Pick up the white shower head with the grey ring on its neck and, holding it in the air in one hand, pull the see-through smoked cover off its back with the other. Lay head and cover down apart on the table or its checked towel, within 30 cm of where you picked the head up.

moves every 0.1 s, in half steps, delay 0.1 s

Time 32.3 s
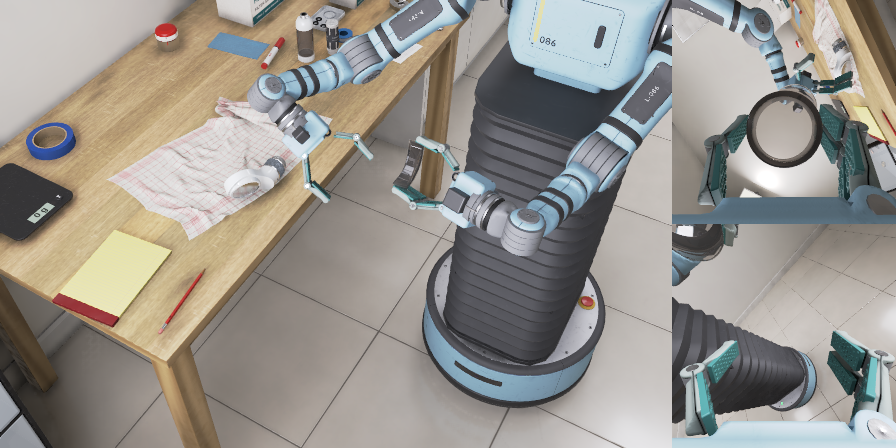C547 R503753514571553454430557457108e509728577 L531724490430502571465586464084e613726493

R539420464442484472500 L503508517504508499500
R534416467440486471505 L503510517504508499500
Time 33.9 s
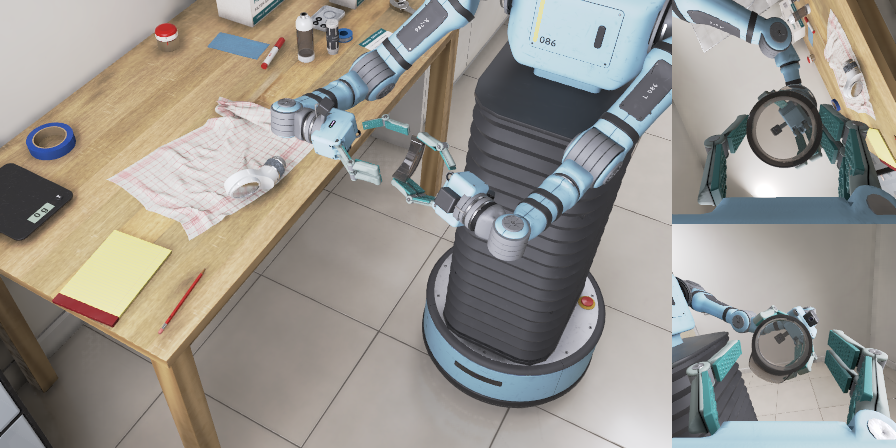C547 R523724500585492448449517415103e516734572 L532727497438498579463589473084e610724493

R527498484496502501500
R516498491498500500460
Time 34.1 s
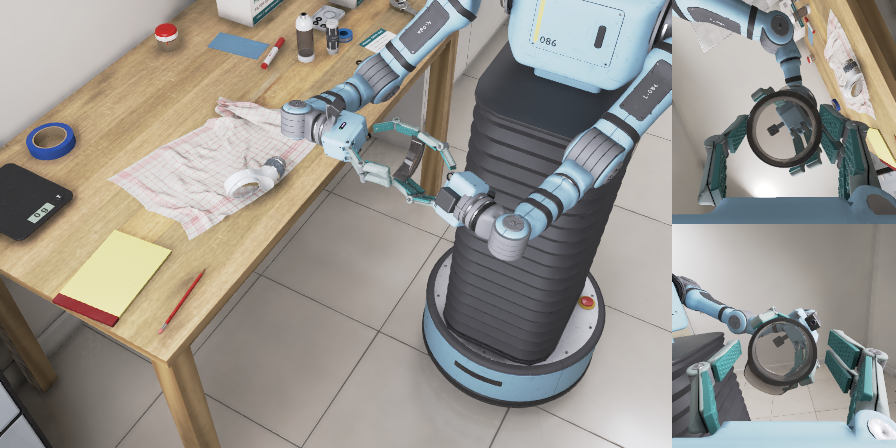C547 R527724498584492447448514416103e518737572 L532727497438498578463589473084e610724493

R509500495498500500460
R504500499500500500460
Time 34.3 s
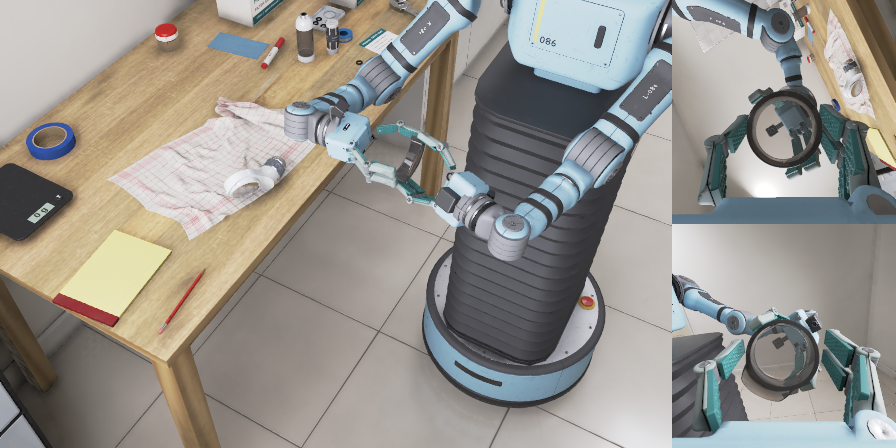C547 R528724497585491447449514415089e519738572 L532727496438498578463589473084e610724493

R500500498500500500460
R500500498500500500490 L500498502500500500523
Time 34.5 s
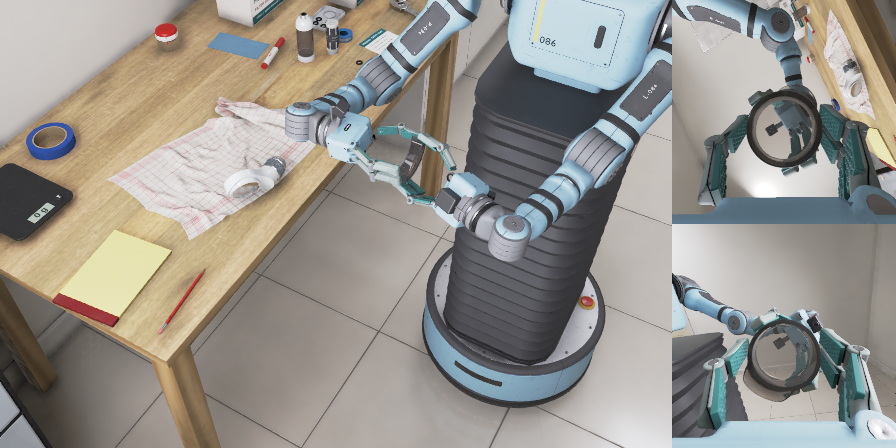C547 R528724497585491447449514415086e519738572 L532727496438498578463589473084e611723493

R500500498500500500490
R500500498500500500490
